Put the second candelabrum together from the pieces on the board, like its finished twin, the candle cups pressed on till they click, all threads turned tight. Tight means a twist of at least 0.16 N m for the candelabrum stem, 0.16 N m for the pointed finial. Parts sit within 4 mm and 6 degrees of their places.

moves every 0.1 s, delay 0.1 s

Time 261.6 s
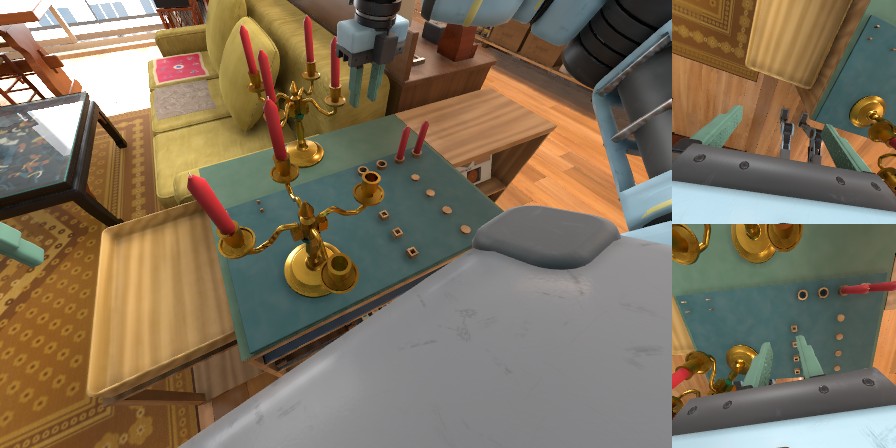C554 R514565372494600507583501556034e582523330 L408558271500600501584499554110e376529205 E468554

R535524530503500501500
R535524530503500501500
R535523529503500502500
R535523529504500502500
R535523529504501502500
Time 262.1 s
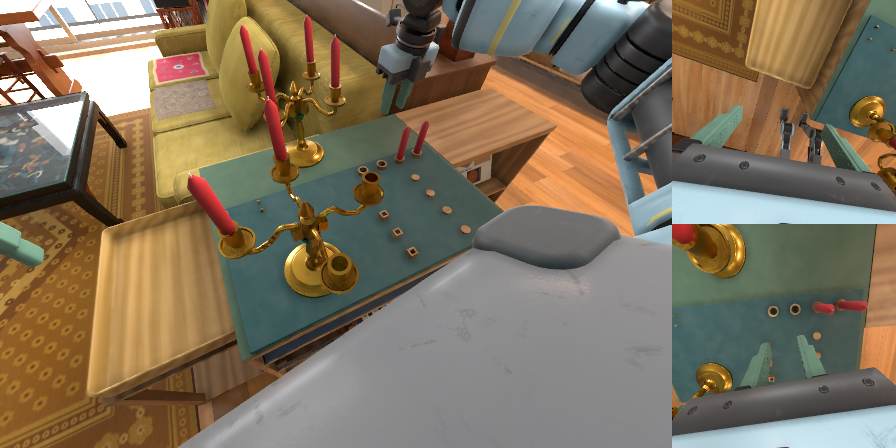C554 R533578389491599512583501556037e592530328 L408558271500600501584499554110e376529205 E468554

R534524529503501502500e507507499
R532525527503500501500
R527524524503500501500
R516521514
R506516505
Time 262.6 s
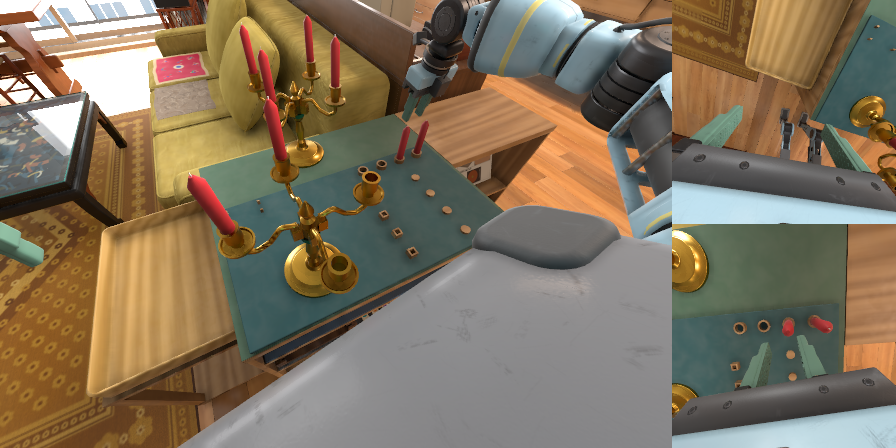C554 R549591403488598517583501555037e596536327 L408558271500600501584499554110e376529206 E468554

R501510500
R500506500
hold
R500502500
hold
